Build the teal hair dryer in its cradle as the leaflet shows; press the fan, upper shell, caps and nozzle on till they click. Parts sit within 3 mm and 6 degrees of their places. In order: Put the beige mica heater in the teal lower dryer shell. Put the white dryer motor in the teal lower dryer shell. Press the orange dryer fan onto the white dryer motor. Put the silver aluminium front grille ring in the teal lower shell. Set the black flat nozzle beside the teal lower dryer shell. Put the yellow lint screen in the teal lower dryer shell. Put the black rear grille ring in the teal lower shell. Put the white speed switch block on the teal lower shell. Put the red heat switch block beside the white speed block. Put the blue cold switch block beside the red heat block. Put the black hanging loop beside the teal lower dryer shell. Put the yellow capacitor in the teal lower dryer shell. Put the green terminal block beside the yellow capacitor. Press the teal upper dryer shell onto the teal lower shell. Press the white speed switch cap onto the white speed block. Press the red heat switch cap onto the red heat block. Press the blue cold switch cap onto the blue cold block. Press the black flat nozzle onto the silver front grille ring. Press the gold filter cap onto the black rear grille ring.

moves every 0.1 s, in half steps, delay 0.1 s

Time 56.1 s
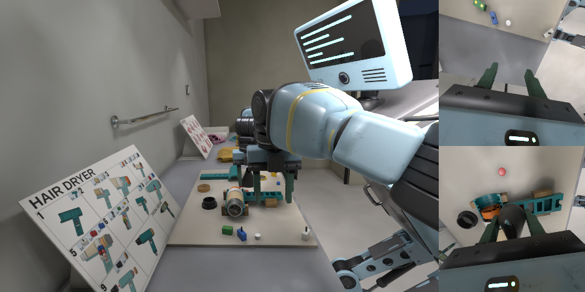C514 R525583437500600499600500499053e564524506 L527562365500600500600500492058e556522295

R559534393499454498500e477510425
R556540398498456501500
R547542414498464501500
R535542434498472501500
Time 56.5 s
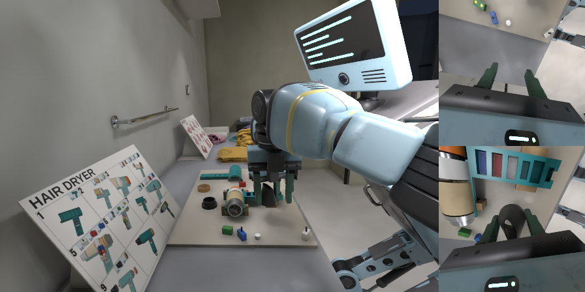C514 R538591414501600499595499532053e559526490 L527562365500600500600500492058e556523295

R521536460500482500500
R510526481500492500500
R504514492
hold
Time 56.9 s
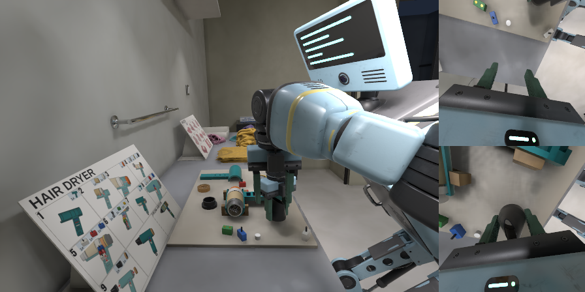C514 R542598407501600499590499543053e557531482 L527562365500600500600500492058e556523295

hold
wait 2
R499510503
R499518503
R498518501
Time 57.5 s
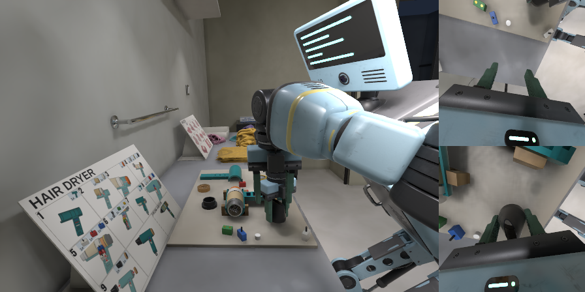C514 R542599407501600499590499543053e557532482 L527562365500600500600500492058e556523295

R500512500
R500508500
R500504500500500500513
hold
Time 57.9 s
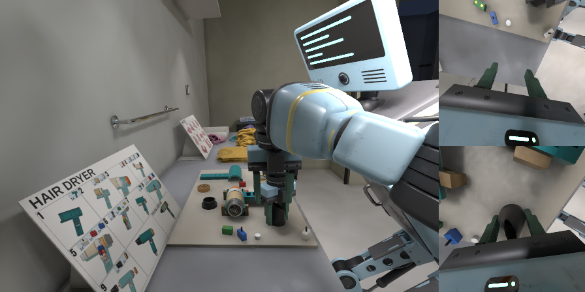C514 R542602407501600499590499543054e557533481 L527562365500600500600500492058e556523295

hold
hold
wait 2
R500490500 L505496490500498500500
R500474500 L513492476500492500500
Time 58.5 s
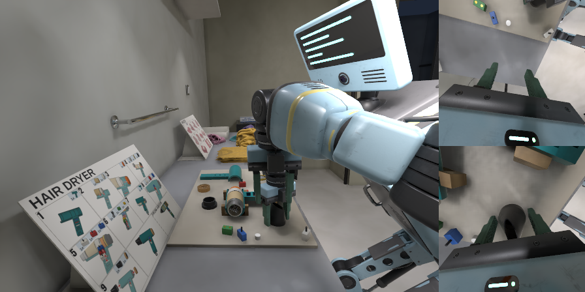C514 R542602407501600499590499543066e557533481 L527562365500600500600500492058e556523295

R500454500 L525488457500486500500e535502468
R501440504500498500500 L534488441500482500500
R500436517499492503500 L537490433500478500500
R501442538500484504510 L536496436500478500500
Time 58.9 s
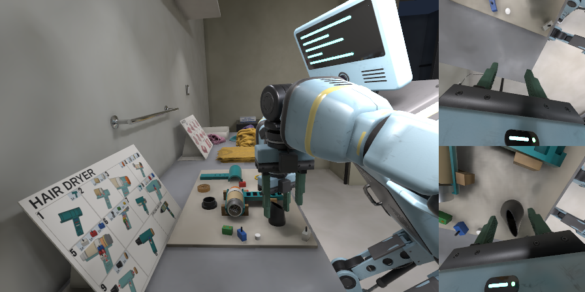C514 R542593407501600499590500543066e558529482 L532560357500600500600500501058e563524288

R502458568499472509500 L529500451498484501500
R502476593500464511500 L519502470497490499500
R502490608500458513500e533492607 L508500486
R504498614503454514500e544494612 L502500495500498500500
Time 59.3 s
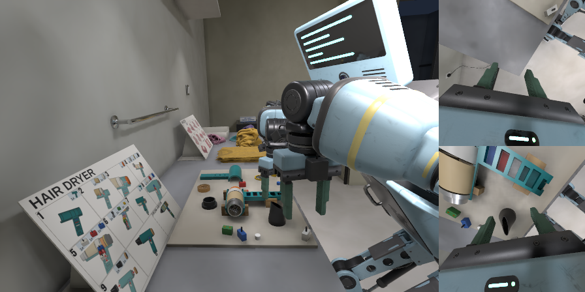C514 R542583421495600498580505560076e561524497 L538560346500600500599500514058e572529281

R504504616503454514500 L500500500
R504506616505454513500
R505510618507452514500
R504512616508454516500
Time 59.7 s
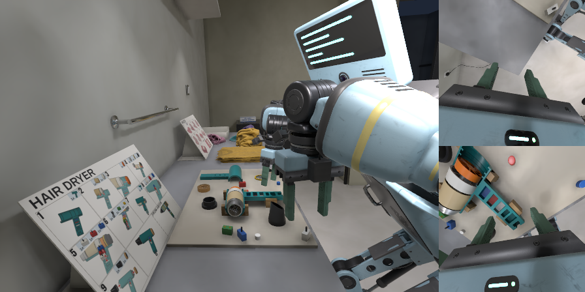C514 R543584446485599496554511583076e573525522 L539560345500600500599500515058e573529280

R504516616508454516500e590520595
R504520616510454515500e598524587
R504522614510456515500e603532577
R503526612512456515500e609532569
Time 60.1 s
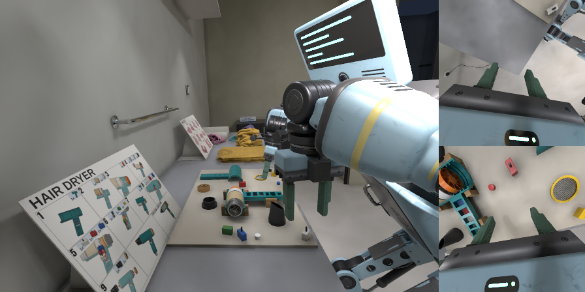C514 R544587471474597495520511597076e592530543 L538560345500600500599500515058e573529280

R503524606512460515500e602528552
R504524592511464513500
R503518567510474509500
R501512544507484506500
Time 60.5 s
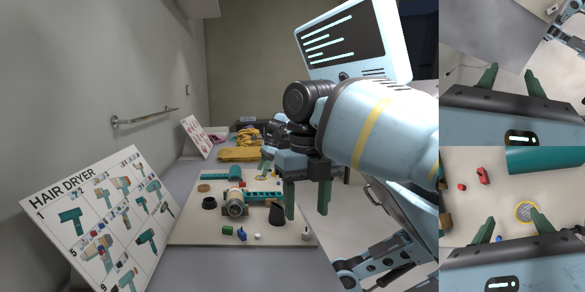C514 R545593495465594493487503599076e618538556 L538560345500600500599500515058e573529280

R499506522503492503500
hold
hold
hold
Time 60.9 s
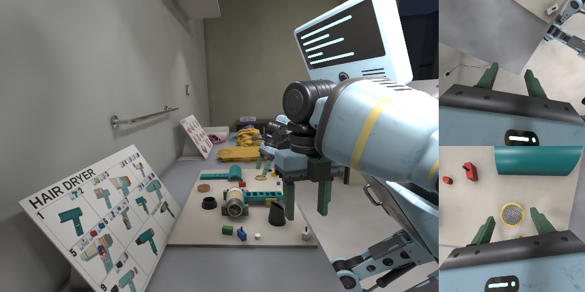C514 R545594499464593493482501598076e621539556 L538560345500600500599500515058e573529280

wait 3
R502508499
R501516497
R501526497502500499500
R499530498
